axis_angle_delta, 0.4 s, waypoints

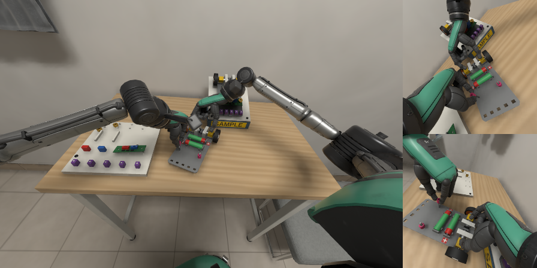R 522 -229 901, -24 24 -94, 70 71 0, 37, tips 16 11 124, 15 83 125, 6 43 75, -10 40 66, -21 39 59. L 469 -121 912, 0 -2 -100, -71 71 -1, 1, tips 15 -34 124, 16 -55 126, 6 -44 67, -10 -41 60, -21 -40 54. Base. Head -24 34. Camera 156 -35 1253, 64 -34 -69, -40 -91 7

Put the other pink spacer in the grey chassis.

right position: -0.1 0.1 -1.0; rotation: 0.95 -0.29 0.11 0.6; gripper: 3.4; thumb: -0.4 0.3 0.0; index: 0.0 0.0 0.0; middle: 0.0 0.0 0.0; ring: -0.1 0.0 -0.1; little: 0.0 0.0 0.0
left position: 0.1 -0.1 -0.6; rotation: -0.38 0.82 -0.42 0.1; gripper: 0.0; thumb: 0.1 -0.7 -0.2; index: 0.1 0.7 -0.3; middle: 0.0 0.0 0.0; ring: 0.0 0.0 0.0; little: 0.1 0.0 0.0
base: 0.0 0.0 0.1
head: 0.1 0.0
